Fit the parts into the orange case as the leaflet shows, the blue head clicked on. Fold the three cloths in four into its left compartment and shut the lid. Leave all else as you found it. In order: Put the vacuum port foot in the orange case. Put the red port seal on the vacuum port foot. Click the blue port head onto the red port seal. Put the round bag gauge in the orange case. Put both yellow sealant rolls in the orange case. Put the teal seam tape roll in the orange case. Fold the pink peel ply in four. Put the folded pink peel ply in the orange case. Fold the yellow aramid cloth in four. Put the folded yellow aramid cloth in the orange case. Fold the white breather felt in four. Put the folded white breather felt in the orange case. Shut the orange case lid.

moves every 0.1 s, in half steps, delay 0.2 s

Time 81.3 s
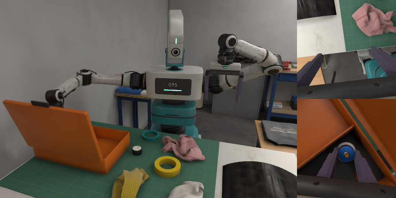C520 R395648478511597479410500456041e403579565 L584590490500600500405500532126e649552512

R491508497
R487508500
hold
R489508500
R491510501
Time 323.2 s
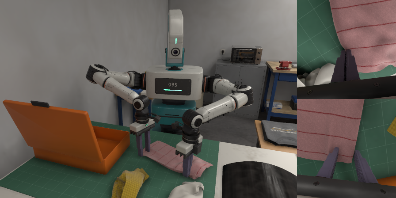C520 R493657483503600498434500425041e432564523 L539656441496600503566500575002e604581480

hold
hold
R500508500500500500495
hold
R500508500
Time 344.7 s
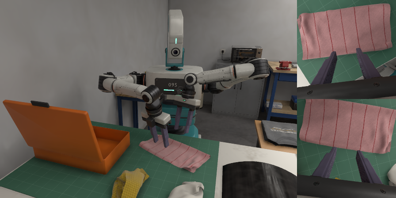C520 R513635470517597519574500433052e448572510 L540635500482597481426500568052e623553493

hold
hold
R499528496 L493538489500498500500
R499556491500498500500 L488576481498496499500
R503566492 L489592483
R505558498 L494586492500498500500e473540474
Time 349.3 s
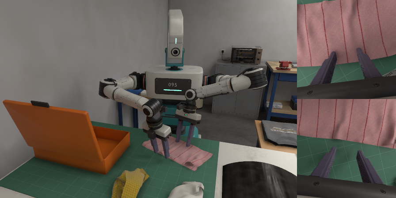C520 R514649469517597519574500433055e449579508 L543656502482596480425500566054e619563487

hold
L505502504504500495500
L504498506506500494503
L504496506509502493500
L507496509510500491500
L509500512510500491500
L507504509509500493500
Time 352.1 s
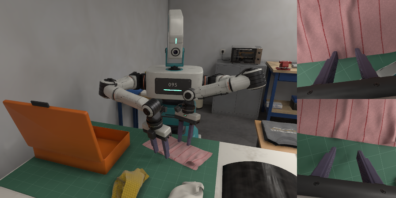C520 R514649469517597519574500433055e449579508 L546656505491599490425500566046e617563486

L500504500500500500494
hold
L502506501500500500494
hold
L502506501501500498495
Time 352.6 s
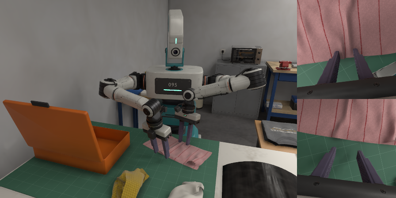C520 R514649469517597519574500433055e449579508 L546656505491599490425500566030e617563486

hold
L500506500500500500494
hold
L503506499500500500494
hold
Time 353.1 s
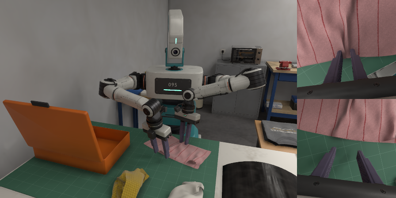C520 R514649469517597519574500433055e449579508 L545656505491599490425500566021e617563486

L501506498500500500494
hold
L501506498500500500497
hold
L502506501
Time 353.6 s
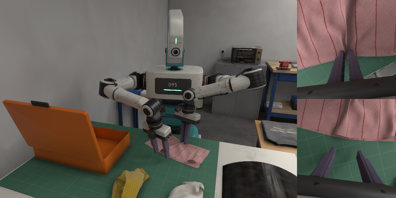C520 R514649469517597519574500433055e449579508 L545656505491599491425500566006e617563486

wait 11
L502508501
hold
hold
L502506501501500498500
hold
hold
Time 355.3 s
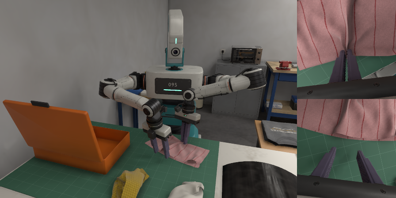C520 R514649469517597519574500433055e449579508 L546656505491599490425500566006e617563486

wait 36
R505500504 L503504499500500500500
R508502507 L503500499
R511500510500498500500 L502492501497500501500
R511500512 L500484500495500502495
R511500512 L499480497494500504500
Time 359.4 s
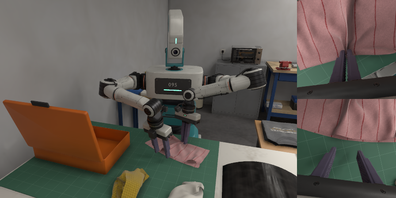C520 R515649470517597519575500433055e449579508 L546656505491599490425500566005e618563486

R507500509 L499480497494500504500
R507500509 L498480495494500506500
R506500508 L497478497494500506500
R504500506 L497476497494500504500
R505500504 L496476494494500504500
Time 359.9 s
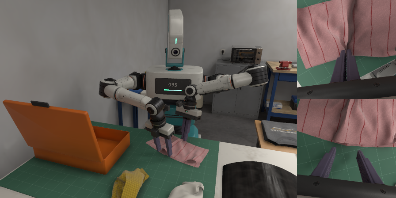C520 R518649473517597519575500434055e449579508 L545651504487598484425500566003e620561488

L495482496
L499488497497500503500
L499494497
hold
hold
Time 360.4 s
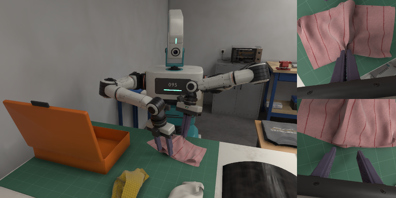C520 R518649474517597519575500434055e449579508 L545645503483597480425501567003e623558490

hold
R502502507503500499509
R504502514504502495524
R506504519507502492500
R510508520509502493521
R510512519506502494500
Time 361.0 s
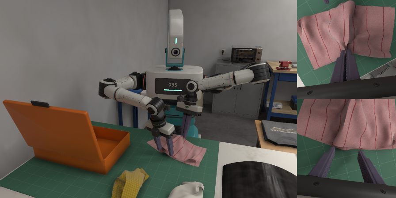C520 R519649476519596521575500433071e448579509 L544645503483597480425500567003e623558490

R510514514
R509516512
R509518510
R508518507502500501500
R505514504
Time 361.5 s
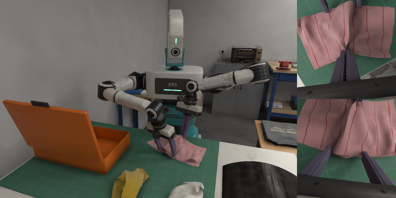C520 R522653480523594525574499433081e446583509 L544645503483597480425500567003e623558490

hold
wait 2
R500500500500500500493
R502504501
R501506503
R501506503500500500504
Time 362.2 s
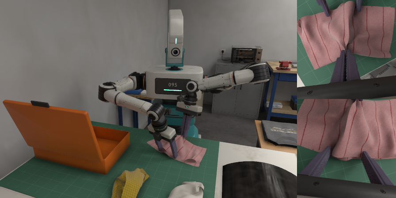C520 R523655481523594525574500433081e447584508 L544645503483597480425500567003e623558490

R499506502
hold
R499508502500500500494
hold
R499506502
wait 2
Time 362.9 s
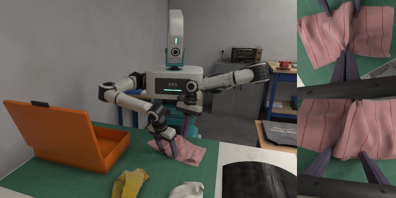C520 R523656481523594525574500432071e447584508 L544645503483597480425501567003e623558490

hold
R500506500500500500495
hold
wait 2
R500506500500500500493
L500500500
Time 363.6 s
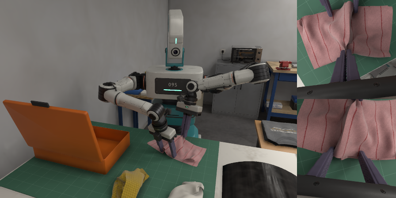C520 R523656481523594525574500432064e447584508 L544645503483597480425501567003e623558490

hold
hold
R500506500500500500495
hold
hold
hold
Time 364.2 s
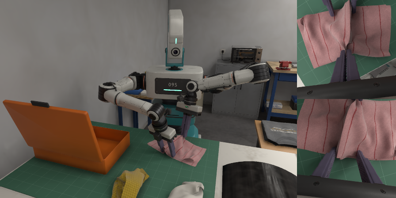C520 R523656481523594525574500432053e447584508 L544645504483597480425501567003e623558490

R500506500500500500493
hold
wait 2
R499506502500498500495
hold
hold
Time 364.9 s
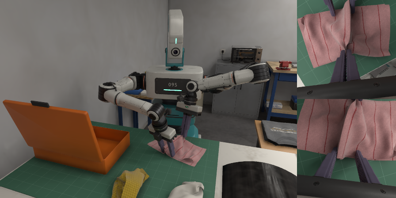C520 R523656481523594525574500432047e447584508 L544645504483597480425501567003e623558490

R500506500
R500506500500500500494
hold
hold
hold
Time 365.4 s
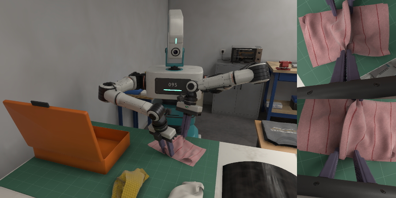C520 R523656481523594525574500433036e447584508 L544645504483597480425501567003e623558490

R500506500500500500494
hold
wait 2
R500508500500500500494
hold
R500506500
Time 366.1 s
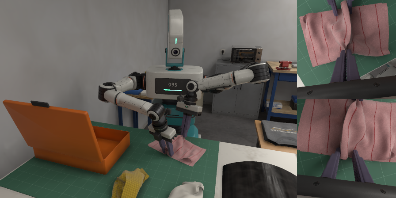C520 R523656481523594525574500433025e447584508 L544645504483597480425501567003e623558490

hold
R500506500500500500494
hold
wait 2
R500506500500500500494
hold
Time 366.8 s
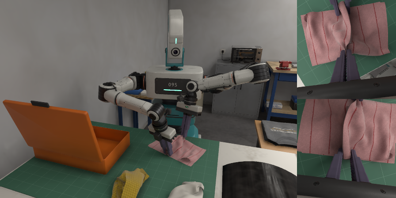C520 R523656481523594525574500433019e447584508 L544645504483597480425501567003e623558490

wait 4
R500504500502500501493
R500502500502500501493
R500500500500500500493
R500500500500500500494
hold
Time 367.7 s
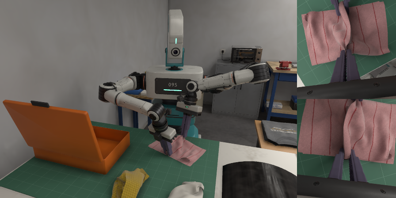C520 R523656481523594525574500433011e448584508 L544645503483597480425501567003e623558490

hold
hold
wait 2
R496486499500502500500 L501492503503502499500
R495468496 L502482505505504498500
R494450494497504501500 L504470506505504498500
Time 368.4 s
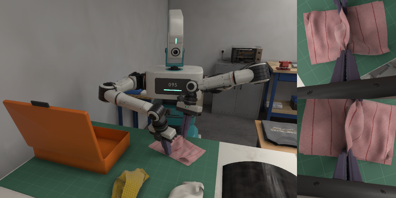C520 R523655481523594526574501433003e448584508 L545645504483597481426500567003e623558490

R492438493497506501500 L503462503503506497500
R490432492497506501500 L501452498503506497500e510478519
R486434491497506503500 L498446495503506497500
R486434493499506504500 L494442492503506497500
R486436493499506502500 L494440492503506497500
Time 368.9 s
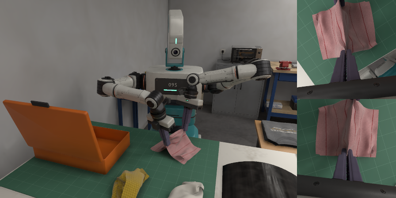C520 R521640479523595522571500429003e446578510 L545635504485598485429500570003e626555494

R484436492499506502500 L495440490503506497500
R481434493499506502500 L493438489503506497500
R484434492497506501500e500460513 L491438488501508498500
R482436491497508501500 L491440488501508498500
R479436493499508502500 L492438487501508498500
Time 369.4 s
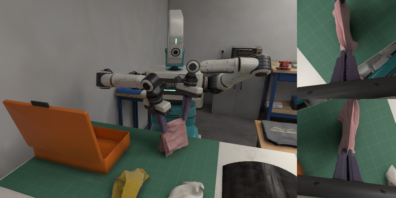C520 R517622478522595520566500425003e445569512 L543618501486598488433499574003e627550497

R480436491499508502500 L490438486501508498500
R478438490499510502500 L488438485501508498500e485478507
R479440493499510502500 L488440485501508498500e482478509
R481450493 L489452488501508498500
R487466495499504502500 L493466491
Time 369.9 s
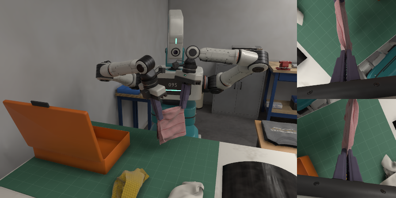C520 R511604476523596517560500420003e445560516 L540600497485598489439500580003e624546499

R493484495 L498484495
hold
hold
hold
hold
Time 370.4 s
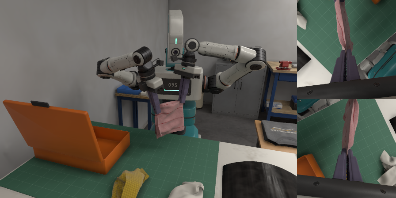C520 R509598475523596516558500418003e446557517 L538594496485598490442500581003e622543499

hold
hold
hold
hold
hold
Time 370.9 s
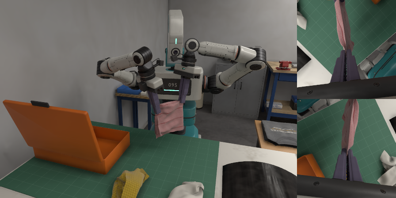C520 R509598475523596516558500418003e446557517 L538594496485598490442500581003e622543499

hold
hold
hold
hold
hold
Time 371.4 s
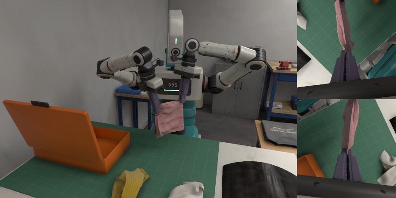C520 R509598475523596516558500418003e446556517 L538594496485598490442500581003e622543499

hold
B500500495
B500500484
L500502500 B500500468
R496502501 B500500453
L498502499501502498500 B500500442
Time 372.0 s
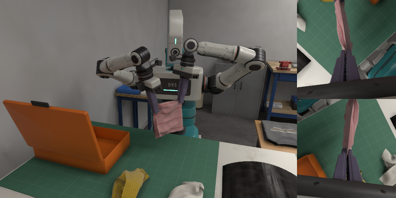C520 R506598476523596515555500417003e445556519 L536594496485598490444500583003e620543498

B500500435
R498500499 B500500432
B500500434
B500500439
L502502501 B500500448
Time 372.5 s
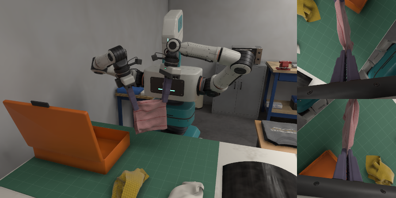C520 R482598487526596509534500406003e433557542 L516594499484598494466500594003e599544482

B500500460
R501502498 B500500476
B500500491
R501502496 L503502497500498500500
hold
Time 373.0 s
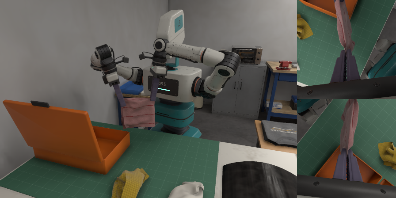C520 R468598497527596505519500402003e428557561 L503594504483599497481500598003e581544473

hold
hold
R500500500 L500500500500500500500
hold
hold
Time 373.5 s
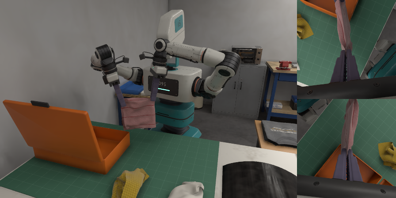C520 R469598497527596505519500402003e428557561 L504594503483598497480500598003e581544473

hold
hold
hold
hold
R483500494498504499500 L484500490498504499500
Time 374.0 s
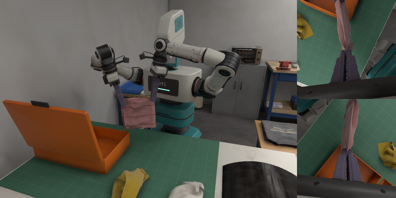C520 R469598497527596505519500402003e428556561 L504594503482598497480500598003e581544473

R465500490496508499500 L467500478496508499500
R447500483494514500500 L451502466494514498500
R436502477494516500500 L438502459494516500500
R435500475494518500500 L436500454491518501500
R435500475493518502500 L436500452491518501500
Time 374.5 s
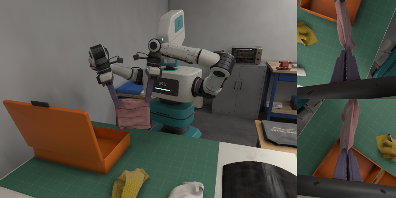C520 R460598494528596500512496401003e426557563 L496594498483598495488503599003e576544473

R437500476491518501500 L436500452491518501500
R437500476491518501500 L434502451491518501500
R437500474491518501500 L434502451491518501500
R440500472491516501500 L437502450491518501500
R440500471491516501500 L438500448489518502500e454504518
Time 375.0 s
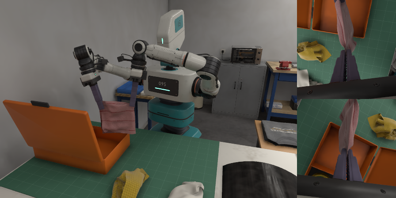C520 R442598487527596488495489401003e424559565 L478594485482598492505509599003e562547473

R440502471490518503500 L436502448489516502500
R440502471490518503500 L436500448488516504500
R441502469490518503500 L436502448488518504500
R444504467490518503500 L436504446488518504500
R447504471490516503500 L440504447488516504500
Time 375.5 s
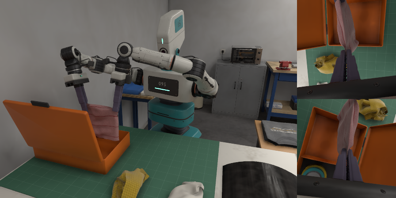C520 R426598479523594476479481404003e424561564 L460594472479597486521518596003e548550478

R457502477492514504500 L451502457490514503500
R472502484494510504500 L466500469493510502500
R486500491 L484498484
R494500498498502499500 L496500494
hold
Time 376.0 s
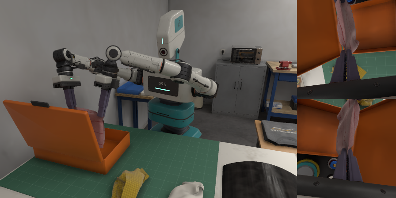C520 R415599473517593468468474409003e425562562 L448595461476595483532525591003e535555485

hold
hold
hold
hold
hold
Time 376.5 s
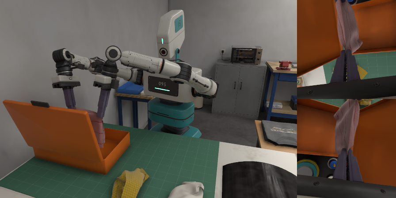C520 R414599473518593467467474409003e425563562 L448595461475595482532525591003e535555485

hold
hold
hold
hold
hold
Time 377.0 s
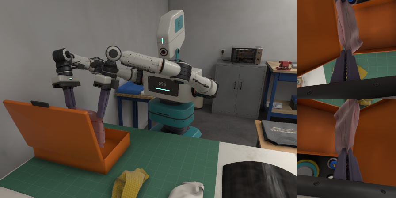C520 R414599473518593467467474409003e425563562 L448595461475595482532525591003e535555485

hold
hold
R500512500 L500510500
R501524498 L501524498
R499536496 L498536495
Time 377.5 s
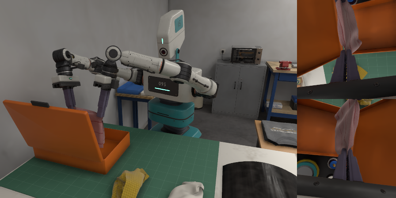C520 R414599473518593467467474409003e425563562 L448596461475595482532526591003e535555485

R498544495e488512504 L498542495
R496548494 L498546495
R496546492 L496548492497500501500
R496548488 L496548486
R495548485497498501500 L495548483
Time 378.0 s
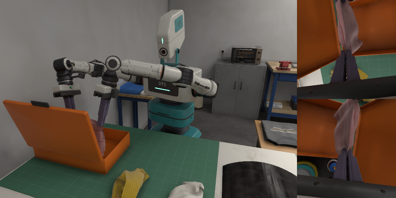C520 R414610471518593467467474409003e422566563 L447606460475595482532526591003e536559481

R495544483 L493544483498500499500
R495540490497500501500 L496540488497500501500
R499532502 L503534503497500501500
R506526519497500501500 L508528520496500501500
R513522536496500501500 L513522536496500501500
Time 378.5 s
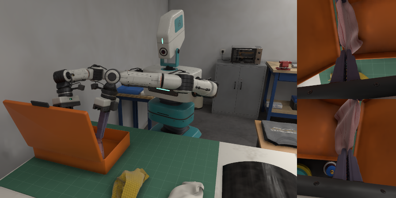C520 R413623468517592466468472409003e420573562 L446619456474595480532528591003e537564477

R515520548496500501500 L516520546497500501500
R516520546497500501500 L516522544497500501500
R514522539497500501500 L514526539497500501500
R513528536498500499500 L513530534
R511530534498500499500 L512532532498502499500
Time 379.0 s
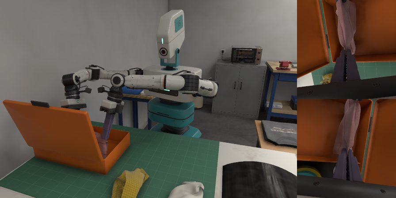C520 R416629478515591463469469410003e412575576 L449625466473593476531532590003e542564474

R510530531 L511534529e503498499
R510532531498500499500 L511536529498500499500
R510532531498500499500 L512536532
R510532531497500501500 L512536532497500501500
R511530529 L511534529
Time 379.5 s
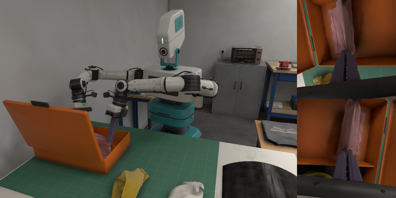C520 R420637487515591460469466411003e408579588 L452635475473593475532534589003e543564473

R510530531497500501500 L511534529497500501500
R510530531e495508532 L510534531
R510530531498500499500e497504533 L510534531498500499500
R510528531 L513534530496500499500
R508528531497500501500 L513532530
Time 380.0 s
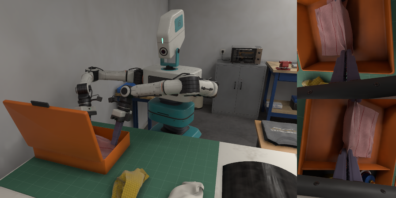C520 R423646496514590458469464412003e406582598 L455644484471592473531536588003e542566473

R507522524 L509526522497500501500
R505516517 L505518515
R504508508 L504510508
hold
hold
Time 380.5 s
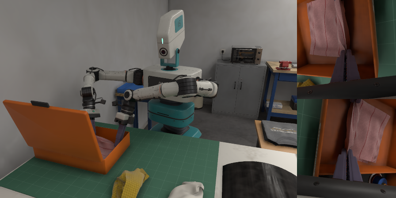C520 R425652502514589457469462413003e406584605 L458651490471591471531538587003e540568474

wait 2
R499500504500500500515 L503500503501500498515
R499500508 L504498508
hold
L501500503
hold
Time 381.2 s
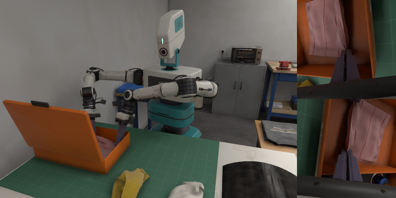C520 R425652503514589457469462413003e406585606 L458651491471591471531537587003e540568474

hold
hold
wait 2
R504486508501500498500 L504486508
R505470517 L509472516502500501500
R505456523503500499500 L512458519503500499500
